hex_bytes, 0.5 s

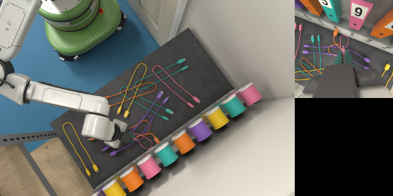R -61 1014 -58, 46 87 -20, -38 -1 -92, 10. Base. Camera 1124, 0 100 10, 100 0 0

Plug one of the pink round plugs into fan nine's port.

85A8228066F580D9D0FFF800800800
